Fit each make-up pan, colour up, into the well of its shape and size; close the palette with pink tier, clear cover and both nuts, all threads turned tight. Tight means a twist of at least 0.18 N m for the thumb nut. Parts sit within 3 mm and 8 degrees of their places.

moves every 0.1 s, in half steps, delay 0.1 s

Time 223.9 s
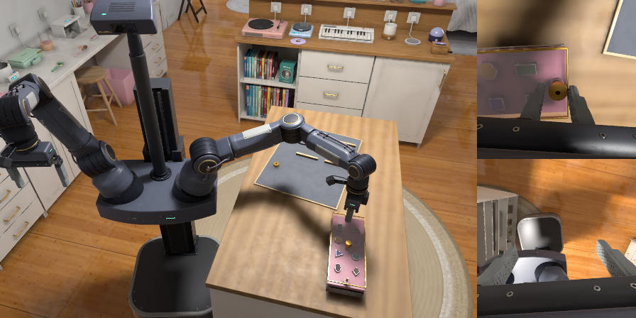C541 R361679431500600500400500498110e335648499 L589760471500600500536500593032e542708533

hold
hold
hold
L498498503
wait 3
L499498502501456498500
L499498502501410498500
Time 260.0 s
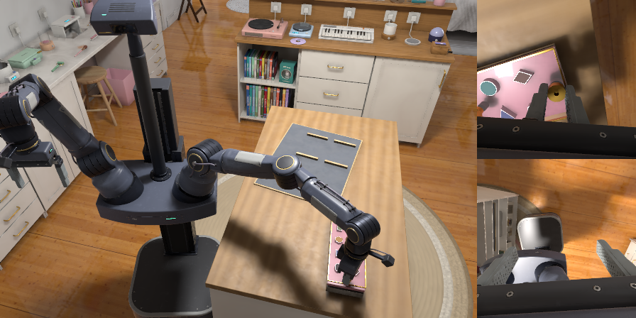C541 R362679431500600500400500498110e335648500 L574760409500600500427500432023e532708475

L497498505500608500500
L497498505502608501500
L497498505503610499500
L497498505501610498500
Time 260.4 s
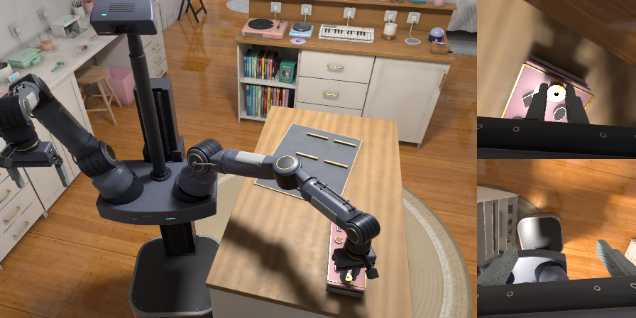C541 R361679431500600500400500498110e335648500 L574760409500600500400500506023e532709475

L497498505500608500500
L498498503500610500500
L498496503501610498500
L498496503501610498500
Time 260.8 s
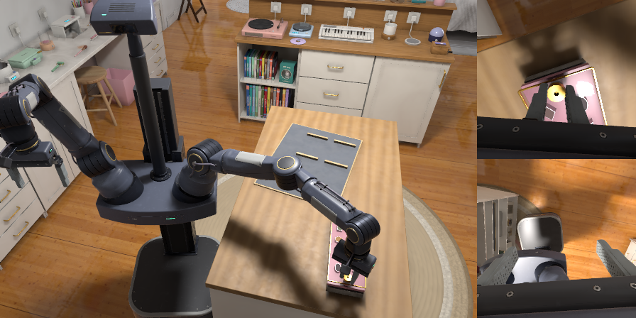C541 R361679431500600500400500498110e335648500 L574760409500600500435500576023e532710475

L498498503500610500500
L498498503500610500500
L498498503500608500500
L498498503500588500500
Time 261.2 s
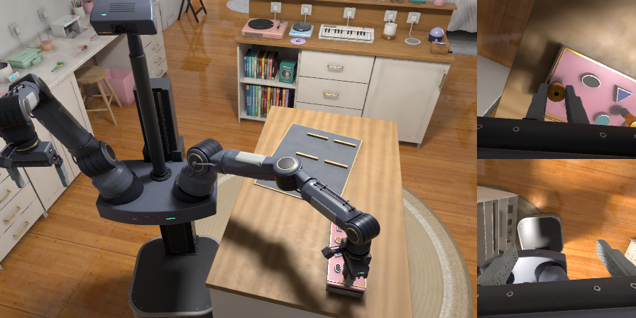C541 R361679431500600500400500498110e335648500 L574760409500600500509500600023e532710475

L498496503501566498510
L498496503500538500509
L498496503500518500500
L498498503500506500500
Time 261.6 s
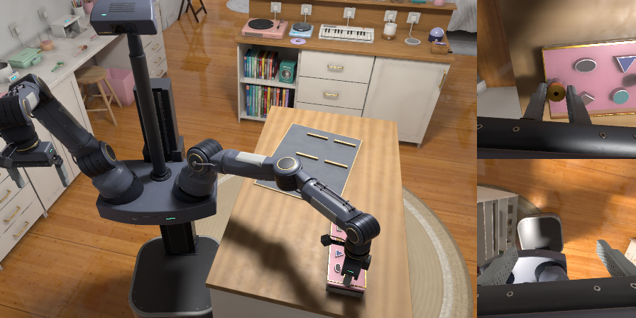C541 R362679431500600500400500498110e335648500 L574760409500600500541500591033e532710475

L496498502
hold
hold
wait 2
L499498502500456500500
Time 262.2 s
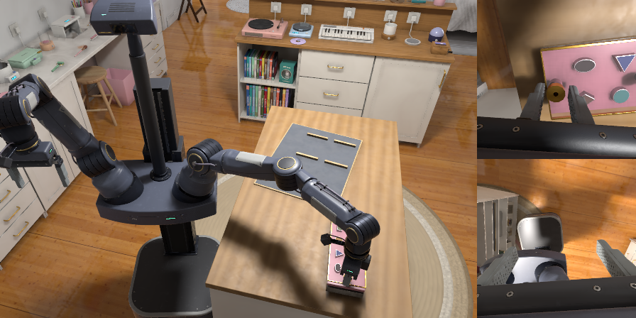C541 R362679431500600500400500498110e335648500 L574760409500600500542500591032e532710475

L499498502500410500500
L497498501500392500500
L498496503500390500500
L498496503501390498500
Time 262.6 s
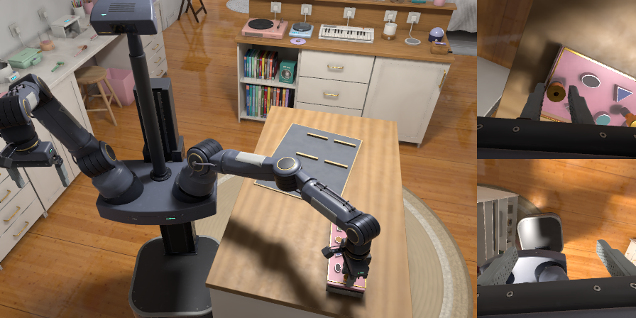C541 R362679431500600500400500498110e335648500 L574760409500600500471500596032e532710475

L498498503501390498500
L497498501500388500500
L499498502498388499500
L498498503500388500500
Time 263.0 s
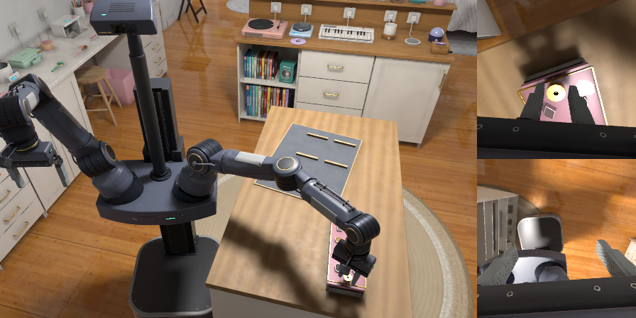C541 R361679431500600500400500498110e335648500 L574760409500600500411500545032e532710475

L498496503500390500500
L497496501500390500500
L497496501500388500500
L496498502500390500500
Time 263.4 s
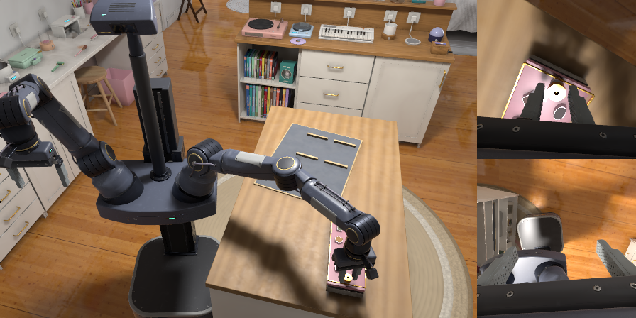C541 R361679431500600500400500498110e335648500 L574760409500600500406500466032e532710474

L498498503498390499500
L500498504498390499500
L498498503500390500500
L497498501500390500500e494492494
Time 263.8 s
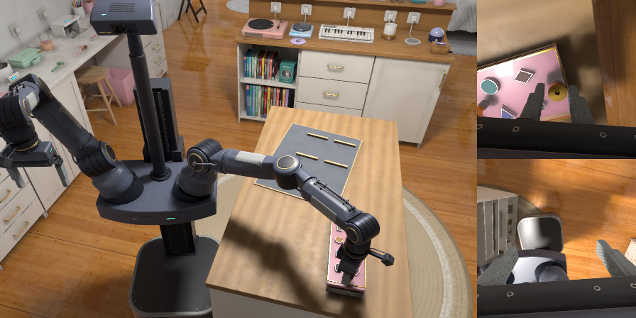C541 R362679431500600500400500498110e335648500 L574760409500600500461500408032e532709475

L497498501500392500500
L498496503500392500500
L498498503500390500500
L499496502498390499500
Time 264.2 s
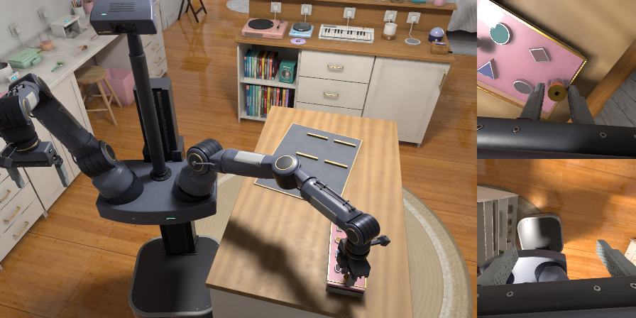C541 R361679431500600500400500498110e335648500 L574760409500600501539501408032e531708474

L497498501498392499500
L498498503500414500500
L498498503500436500468
L498496503500460500500
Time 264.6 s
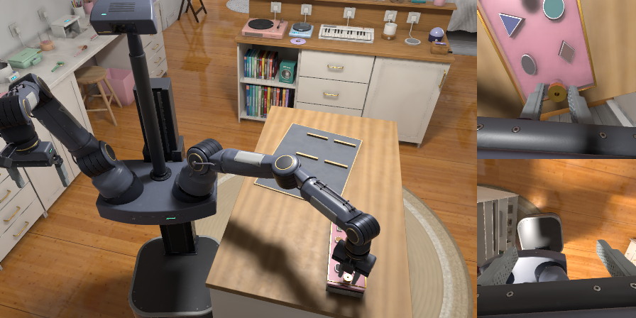C541 R361679431500600500400500498110e335648500 L574760409500600500587500450032e531708474

L499496502500480500500
hold
hold
L496498502
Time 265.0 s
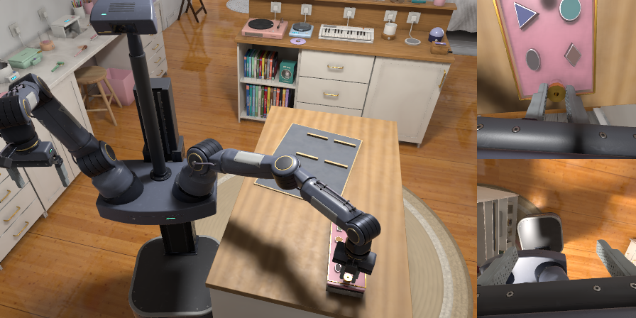C541 R361679431500600500400500498110e335647500 L574760409500600501591501458023e531708474

hold
hold
hold
L496498502498546499500
L496498502500590500500
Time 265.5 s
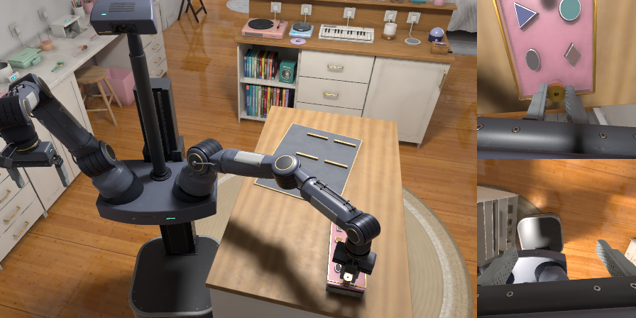C541 R362679431500600500400500498110e335647500 L574760409500600500585500447023e531708475

L496498502500608500500
L496498502500610500500
L496498502500612500500
L496498502500614500500
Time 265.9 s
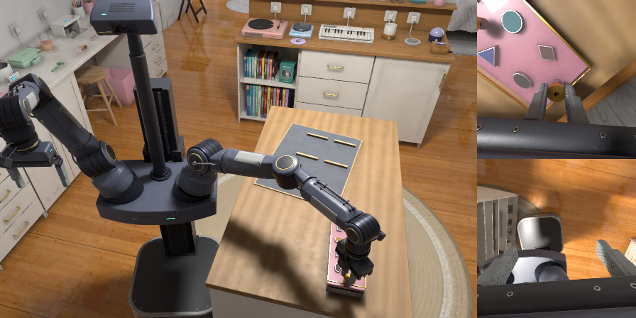C541 R362679431500600500400500498110e335648500 L574760409500600500521500402023e532708475

L495498504500612500500
L495498504500612500500
L495498504502612501500
L495498504502610501500
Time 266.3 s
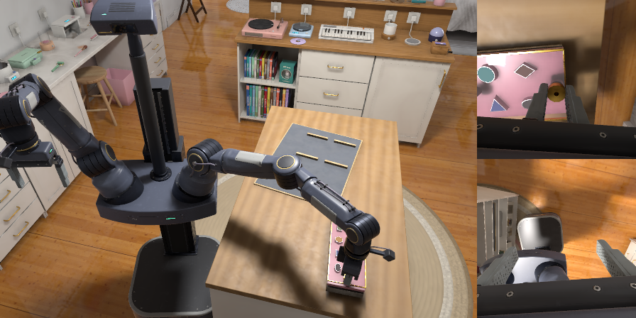C541 R362679431500600500400500498110e335647500 L574760409500600500443500418023e532709475

L495498504502612501500
L495498504502612501500
L497498505500612500500
L497498505500612500500
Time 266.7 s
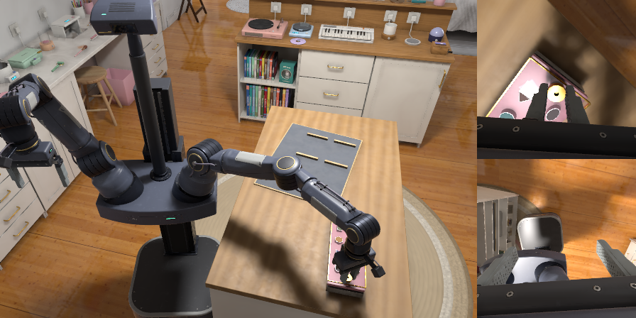C541 R361679431500600500400500498110e335647500 L574760409500600499401500484023e532709475

L497498505503612499500
L497498505501610498500
L497498505500612500500
L497498505500614500500
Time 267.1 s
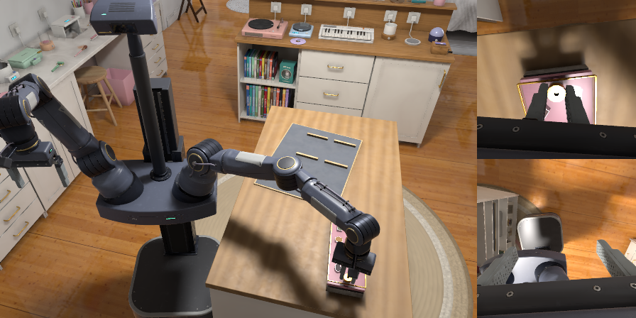C541 R362679431500600500400500498110e335647500 L574760409500600500421500561023e532710475

L497498505500612500500
L498498503500612500500
L498498503501610498500
L498498503501606498500
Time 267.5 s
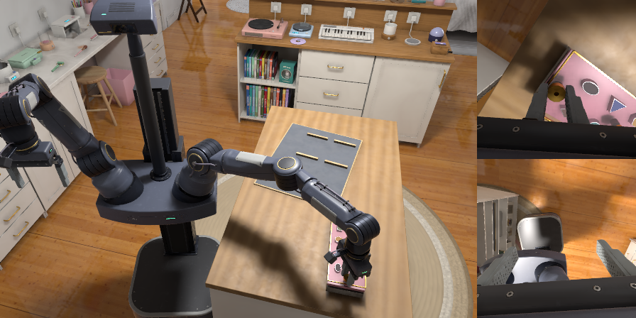C541 R361679431500600500400500498110e335647500 L574760409500600500490500600023e532710475

L498498503500588500500
L498498503500562500510
L498498503500538500509
L498498503500518500500
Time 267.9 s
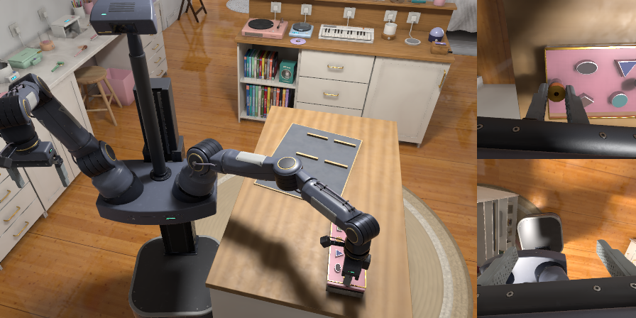C541 R362679431500600500400500498110e335647500 L574760409500600500540500591023e532711475

L498498503500508500500
hold
hold
hold
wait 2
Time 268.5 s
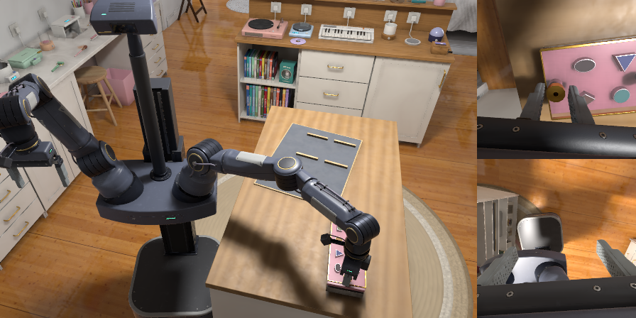C541 R362679431500600500400500498110e335648500 L574760409500600500542500591032e532711475

hold
L499498502500454500500
L499498502500408500500
L496498502500388500500
L498496503500390500500
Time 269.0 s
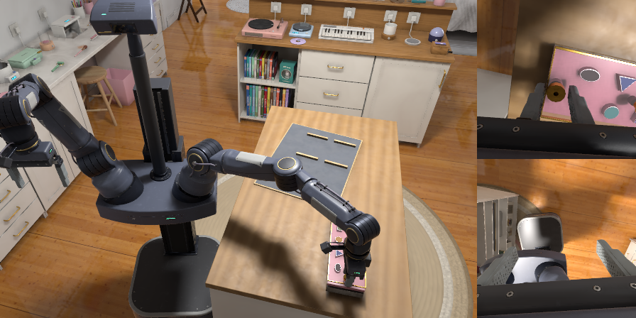C541 R362679431500600500400500498110e335648500 L574761409500600500491500600032e532711475

L499496502500388500500
L497496501500390500500
L496498502500390500500
L498498503500390500500
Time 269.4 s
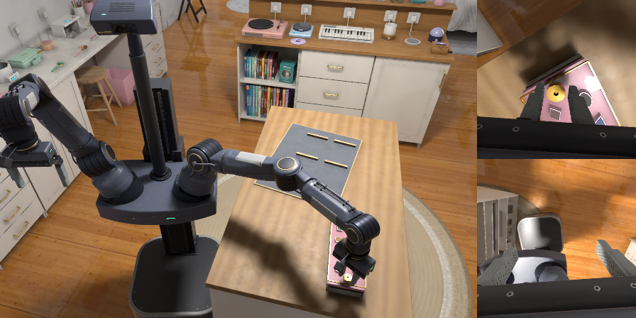C541 R361679431500600500400500498110e335648500 L574760409500600500421500561032e532710475

L498498503500390500500
L499496502500388500500e495492497
L499496502500388500500
L497496501500390500500
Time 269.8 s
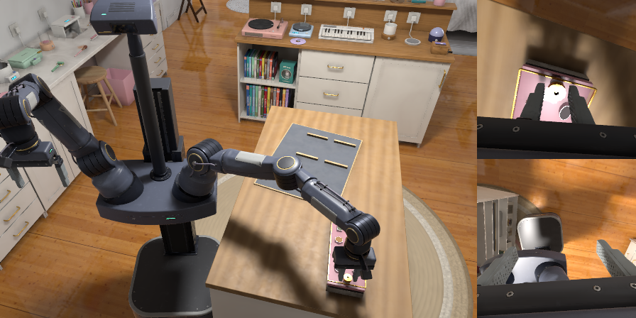C541 R361679431500600500400500498110e335647500 L574760409500600500403500474032e532709475

L496498502500388500500
L498498503500388500500
L500498504500388500500
L498498503500388500500
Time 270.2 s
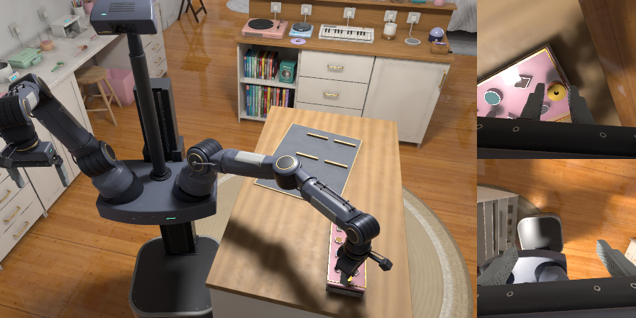C541 R362679431500600500400500498110e335647500 L574760409500600500445500417032e532709475

L497498501500390500500
L497498501500394500500
L496498502500412500500
L498498503500436500468
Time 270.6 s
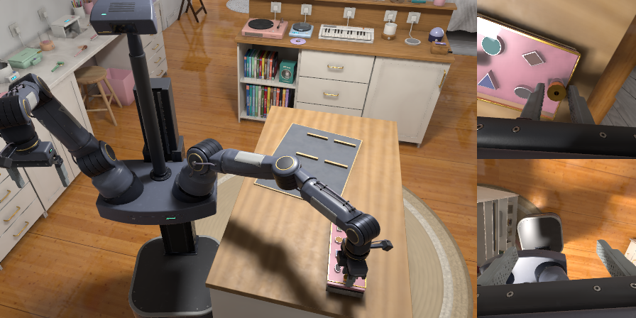C541 R361679431500600500400500498110e335647500 L574760409500600500516500401032e531709474

L500496504498462499500
L499498502498480499500
hold
hold
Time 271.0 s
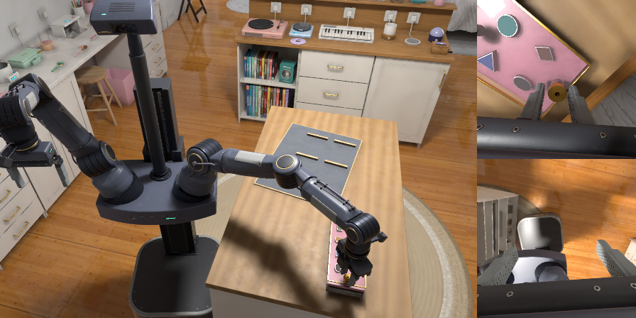C541 R362679431500600500400500498110e335647500 L574760409500600499534499406024e532708475

hold
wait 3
L496496502502546501500
L496496502503590499500
L496496502500610500500
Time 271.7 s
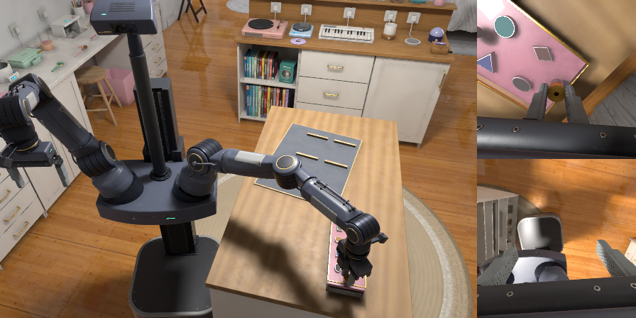C541 R362679431500600500400500498110e335647500 L574760409500600500513500401023e532709475

L497496505500612500500
L497498505500610500500
L497498505500610500500
L495498504500612500500
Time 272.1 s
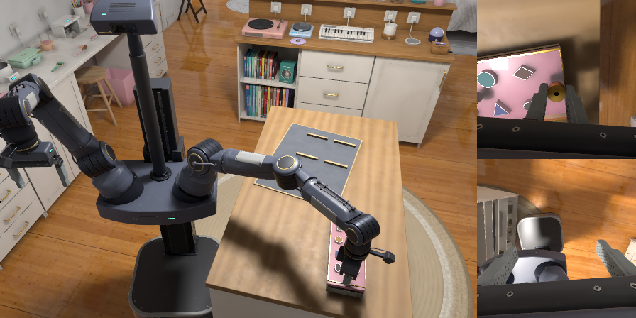C541 R362679431500600500400500498110e335647500 L574760409500600500437500422023e532709475

L495498504500612500500
L497498505500612500500
L497498505500610500500
L497498505501610498500
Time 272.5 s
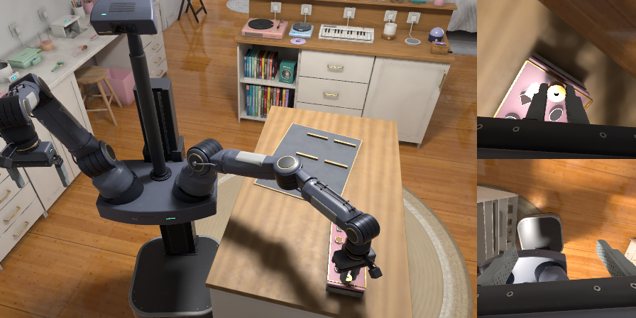C541 R361679431500600500400500498110e335647500 L574761409500600499400500503023e532710475

L498498503501612498500
L498498503503610499500
L498498503500610500500
L498498503500612500500
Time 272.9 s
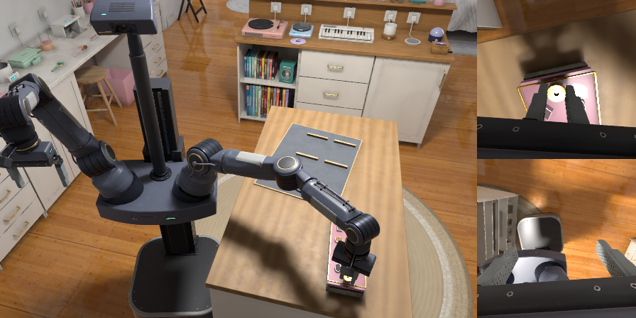C541 R361679431500600500400500498110e335647500 L574761409500600500427500569023e532710475

L498496503500610500500
L498496503500610500500
L498498503501608498500
L498496503501590498500
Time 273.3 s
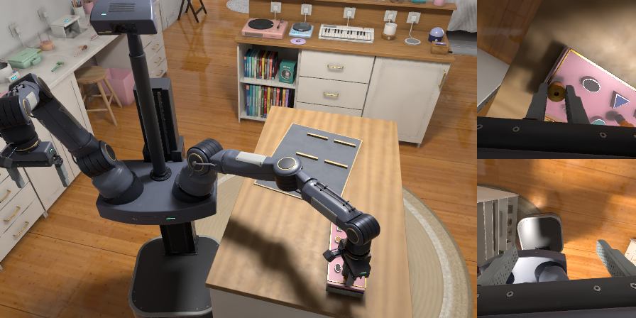C541 R362679431500600500400500498110e335647500 L574761409500600500500500600023e532711475

L498496503500564500510
L498496503500540500509
L498496503500520500500
hold
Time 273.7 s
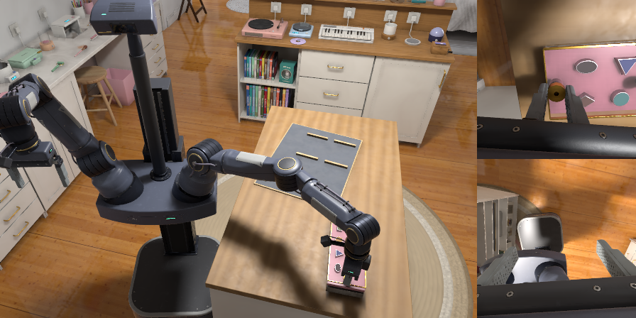C541 R362679431500600500400500498110e335647500 L574761409500600500541500591023e532711475

L498496503500502500500
hold
hold
hold
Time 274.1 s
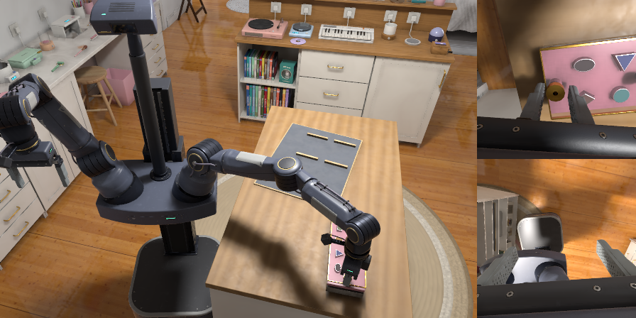C541 R362679431500600500400500498110e335647500 L574760409500600500542500591032e532711475

hold
L496498502500454500500
L497498501501408498500
L499498502501392498500
L498498503500390500500
